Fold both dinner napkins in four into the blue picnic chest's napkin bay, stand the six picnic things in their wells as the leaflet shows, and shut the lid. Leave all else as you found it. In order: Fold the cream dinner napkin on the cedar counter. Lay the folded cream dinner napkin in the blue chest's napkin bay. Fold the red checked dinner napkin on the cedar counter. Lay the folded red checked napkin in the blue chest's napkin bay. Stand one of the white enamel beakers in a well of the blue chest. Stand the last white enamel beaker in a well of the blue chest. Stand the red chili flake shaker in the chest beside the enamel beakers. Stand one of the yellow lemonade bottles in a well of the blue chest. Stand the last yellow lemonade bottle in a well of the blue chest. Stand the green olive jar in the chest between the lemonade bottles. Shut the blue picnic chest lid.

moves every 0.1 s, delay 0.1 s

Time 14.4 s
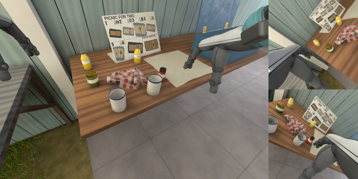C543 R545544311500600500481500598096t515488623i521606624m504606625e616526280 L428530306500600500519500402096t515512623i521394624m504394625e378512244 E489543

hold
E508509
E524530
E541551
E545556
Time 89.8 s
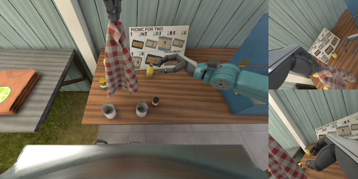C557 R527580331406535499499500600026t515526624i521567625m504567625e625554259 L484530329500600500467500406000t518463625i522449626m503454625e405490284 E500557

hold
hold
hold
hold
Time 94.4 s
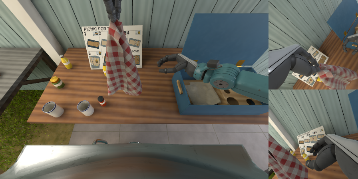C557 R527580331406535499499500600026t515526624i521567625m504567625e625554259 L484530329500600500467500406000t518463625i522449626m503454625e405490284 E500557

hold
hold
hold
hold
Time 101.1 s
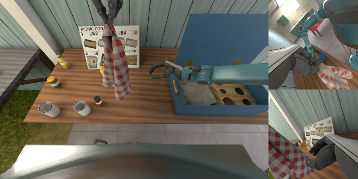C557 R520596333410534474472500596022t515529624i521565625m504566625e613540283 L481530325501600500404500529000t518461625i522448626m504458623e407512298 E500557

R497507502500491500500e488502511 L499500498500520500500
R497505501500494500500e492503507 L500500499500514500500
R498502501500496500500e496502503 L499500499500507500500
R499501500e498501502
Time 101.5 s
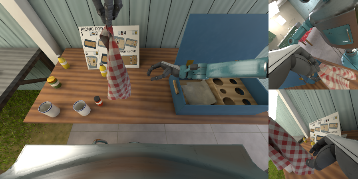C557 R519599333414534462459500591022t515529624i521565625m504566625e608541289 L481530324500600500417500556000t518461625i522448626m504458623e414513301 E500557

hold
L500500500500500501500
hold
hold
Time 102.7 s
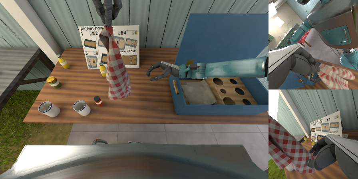C557 R519599333415534460458500591022t515529624i521565625m504566625e607541289 L480530323500600500418500558000t518461625i522448626m504458623e414513301 E500557

hold
hold
hold
hold
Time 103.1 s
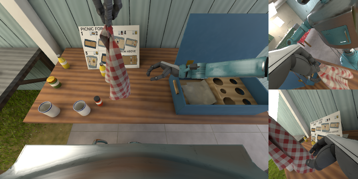C557 R519599333415534460458500591022t515529624i521565625m504566625e607541289 L480530323500600500418500558000t518461625i522448626m504458623e414513301 E500557

hold
hold
hold
hold
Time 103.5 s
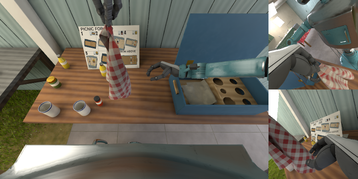C557 R519599333415534460458500591022t515529624i521565625m504566625e607541289 L480530323500600500418500558000t518461625i522448626m504458623e414513301 E500557

hold
hold
hold
hold
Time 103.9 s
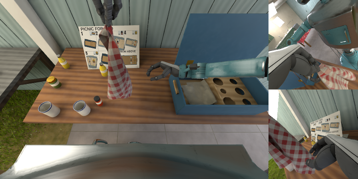C557 R519599333415534460458500591022t515529624i521565625m504566625e607541289 L480530323500600500418500558000t518461625i522448626m504458623e414513301 E500557

hold
hold
R492498497t500502500i500497500m500498500
R482495494t500504500i500495500m500496500
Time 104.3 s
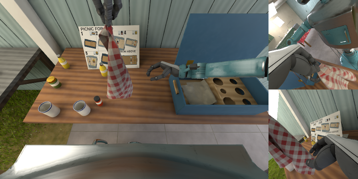C557 R519599333415534460458500591022t515529624i521565625m504566625e607541289 L480530323500600500418500558000t518461625i522448626m504458623e414513301 E500557

R469492489500499501500i500496500
R458490485499498502500t500501499m500500501
R454488482t501510497i500493498m500497499
R456489482500499501500t500501500i500498500m500499500
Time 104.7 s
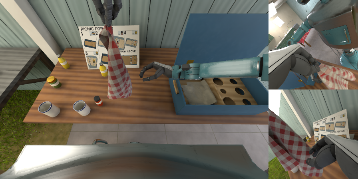C557 R506596329415533459457500590015t516532624i521561625m504562625e605542291 L480530323500600500418500558000t518461625i522448626m504458623e414513301 E500557

R467493483500499501500t500508498i499494498m500497499
R479497484t501513496i499491497m500495498
R486499486t499498501i500501500m500500501
R487500486t499492503i501506502m500501501
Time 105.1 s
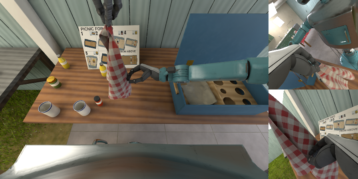C557 R491593321415531458455500590000t516542621i520553623m504559624e601549292 L480530323500600500418500558000t518461625i522448626m504458623e414513301 E500557

R487501486
R489502487i500504501
R494508493
R499514499
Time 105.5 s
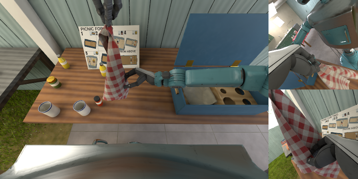C557 R487593316415532458455500590013t515533624i521560625m504561625e601554291 L480530323500600500418500558000t518461625i522448626m504458623e414513301 E500557

R502517502
R502516502
R502513502
R501509500
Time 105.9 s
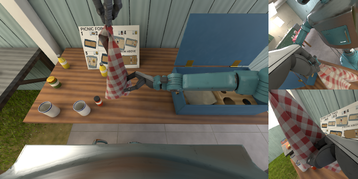C557 R487599316415531458456500590013t515533625i521561625m504561625e600558290 L480530323500600500418500558000t518461625i522448626m504458623e414513301 E500557

R501505500
hold
hold
hold
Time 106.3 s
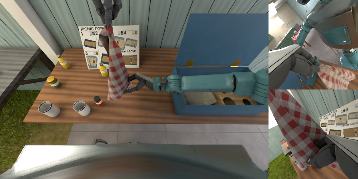C557 R487602316415531458455500590013t515533625i521561625m504561625e599559290 L480530323500600500418500558000t518461625i522448626m504458623e414513301 E500557

hold
R502499503
R503499505
R504500506
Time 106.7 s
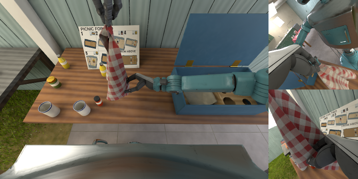C557 R487602316415531458456500590013t515533625i521561625m504561625e599559290 L480530323500600500418500558000t518461625i522448626m504458623e414513301 E500557

R503501505
R502500503
hold
hold
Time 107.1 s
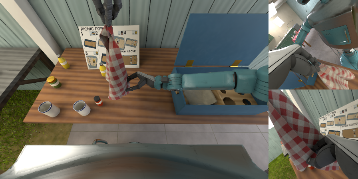C557 R489602319415531458456500590013t515533625i521561625m504561625e599557291 L480530323500600500418500558000t518461625i522448626m504458623e414513301 E500557

Rt500504500i500498500m500498500
Rt500507500i500495500m500495500
hold
Rt500506500i500495500m500495500
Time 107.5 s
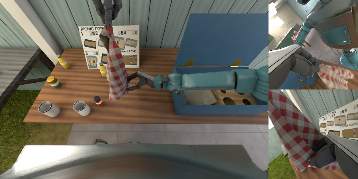C557 R489602319415531458456500590009t515535625i521559625m504559625e599557291 L480530323500600500418500558000t518461625i522448626m504458623e414513301 E500557

Rt500506500i500495500m500495500
Rt500506500i500495500m500495500
Rt500506500i500494500m500495500
Rt500506499i500493499m500495500
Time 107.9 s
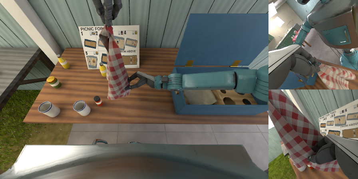C557 R489602318415531458456500590000t515541625i521554626m504553625e599557291 L480530323500600500418500558000t518461625i522448626m504458623e414513301 E500557

Rt500505499i500495499m500498500
Rt501517494i499488495m501493497
Rt503530488i498481492m501490495
Rt504539481i497475487m501487492
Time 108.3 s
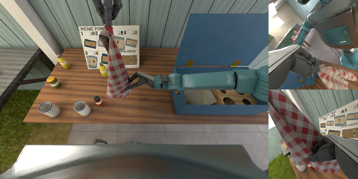C557 R489602318415531458456500590000t515541626i522552626m504551626e599557291 L480530323500600500418500558000t518461625i522448626m504458623e414513301 E500557

Ri497475488m501487493
hold
hold
hold
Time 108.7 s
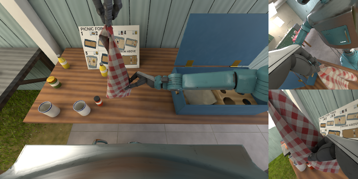C557 R489602318415531458456500590000t515543625i521551626m502548625e599557291 L480530323500600500418500558000t518461625i522448626m504458623e414513301 E500557

hold
hold
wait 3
R505494501501501496500 L499502501500497500500
R512487502503502492500 L497506501500494499500
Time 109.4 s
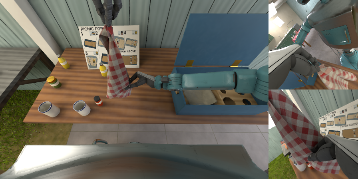C557 R489602318415532458456500590000t515543625i521551626m502547625e599557291 L480530323500600500418500557000t518461625i522448626m504458623e414513301 E500557

R521477503505502487500 L494511502500489499500e481505494
R528470504507502482500 L492515502500485500500e477505492
R531465505509503477500t505537482 L491516503500482500500
R531464505509504475500 L491517503500480500500
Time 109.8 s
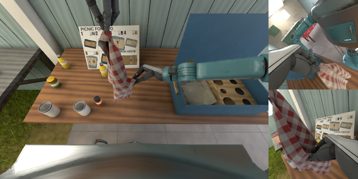C557 R499592320423553465459502591000t515544625i522551626m502547625e606542290 L478535324500600500409500542000t518461625i522448626m504458623e408515299 E500557

R532464505509504474500e496416487 L491518503500479500500
R532464505509503475500e491420480 L491517503500480500500
R532465505509503475500i496474487e490432475 L491517503500481500500
R532465505509504475500e495449472 L491517503501481500500
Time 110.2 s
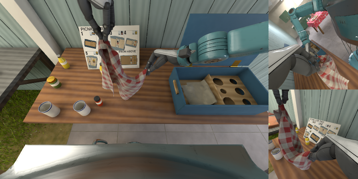C557 R513578323445581478465503594000t515546625i522553626m503546624e606509284 L474542326500600500401500513000t518461625i522448626m504458623e398518294 E500557

R531466504509503475500e501469475 L491517503501481500500
R530467504508503475500e506484480 L491517503500481500500
R530467505508503476500t504533483e506493485 L491517503500481499500
R529468505508503477500e505497490 L492516503500482499500
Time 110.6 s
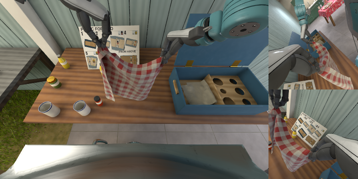C557 R527564325476597491472501596000t515547624i523553627m503546624e607495274 L470550327500600500401500485000t518461625i522448626m504458623e390520289 E500557

R522474504507502481500e503499496 L493512502500486500500
R515483503504502487500e501501500 L496508502500491500500
R508493503502501493500 L498505501500495500500
hold
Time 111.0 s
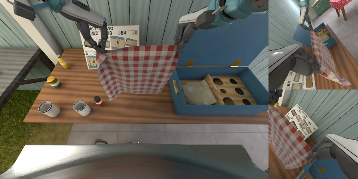C557 R537555327499600500475500597000t515547624i523554627m503546624e609494271 L468554328501600500405501467000t518461625i522448626m504460622e385521285 E500557

R500499500
hold
Lm500502499
hold
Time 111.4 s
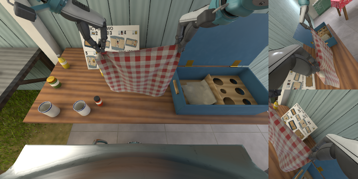C557 R537555327500600500475500597000t515548624i523554627m503546624e609494271 L468555328501600500406501467000t517460625i522448626m505462621e385522285 E500557

hold
hold
hold
hold
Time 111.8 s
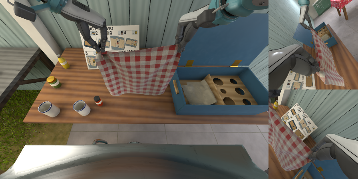C557 R537555327500600500475500597000t515548624i523554627m503546624e609494271 L468555328500600500406501467000t517460625i522448626m505461621e385522285 E500557

hold
hold
hold
hold
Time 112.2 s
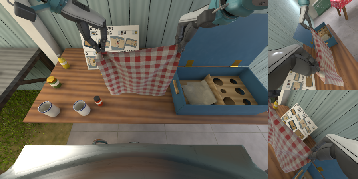C557 R537555327500600500475500597000t515548624i523554627m503546624e609494271 L468555328500600500406501467000t517460625i522448626m505461621e385522285 E500557

hold
hold
R500501499 L500501499
R500506494500499500500 L500506494500501500500
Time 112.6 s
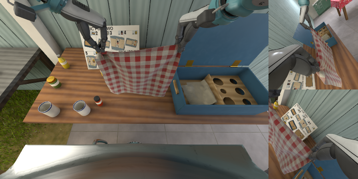C557 R537555327500600500475500597000t515548624i523554627m503546624e609494271 L468555328500600500406501467000t517460625i522448626m505461621e385522285 E500557

R500513486500498500500 L499513486500502501500
R501522476500497500500 L498523476500503501500e489505490
R501529473500497500500 L498530473500504500500
R501531491499497500500 L499531491500503500500
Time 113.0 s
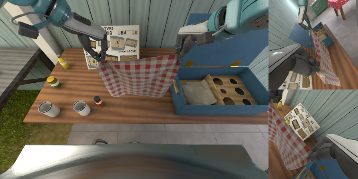C557 R537562320500600501471499596000t515548624i523554627m503546624e611496270 L467562321500600501405500470000t517460625i522448626m505461621e382523283 E500557

R501529515e501522517 L500529515
R501527532 L500527532
R501526537 L500526537
R500525537 L500525536
